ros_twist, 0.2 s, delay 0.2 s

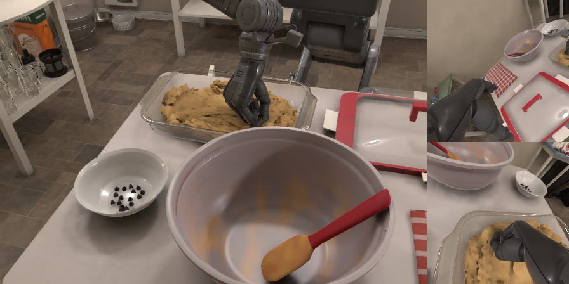R 617 7 23, -14 29 -95, 89 -38 -25, 0, tips 35 66 100, 21 42 63, 5 40 64, -10 38 59, -22 37 55. L 458 401 319, 0 0 -100, -100 0 0, 96, tips 15 12 123, 21 -106 124, 4 -106 125, -13 -107 122, -28 -104 102. Base. Camera 1280 257 558, -68 -37 -64, -44 90 -6

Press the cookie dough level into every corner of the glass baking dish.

right_twist: {linear: {x: -0.003, y: 0.029, z: -0.005}, angular: {x: 0.00, y: 0.00, z: 0.00}}
right_gripper: {position: 0.000}
right_thumb: {thumb_x: 0.000, thumb_y: 0.000, thumb_z: 0.000}
right_index: {index_x: 0.000, index_y: 0.000, index_z: 0.000}
right_middle: {middle_x: 0.000, middle_y: 0.000, middle_z: 0.000}
right_ring: {ring_x: 0.000, ring_y: 0.000, ring_z: 0.000}
right_little: {little_x: 0.000, little_y: 0.000, little_z: 0.000}
left_twist: {linear: {x: -0.003, y: 0.000, z: 0.001}, angular: {x: 0.00, y: 0.00, z: 0.00}}
left_gripper: {position: 0.096}
left_thumb: {thumb_x: 0.000, thumb_y: 0.000, thumb_z: 0.000}
left_index: {index_x: 0.000, index_y: 0.000, index_z: 0.000}
left_middle: {middle_x: 0.000, middle_y: 0.000, middle_z: 0.000}
left_ring: {ring_x: 0.000, ring_y: 0.000, ring_z: 0.000}
left_little: {little_x: 0.000, little_y: 0.000, little_z: 0.000}
cmd_vel: {linear: {x: 0.000, y: -0.001}, angular: {z: 0.00}}
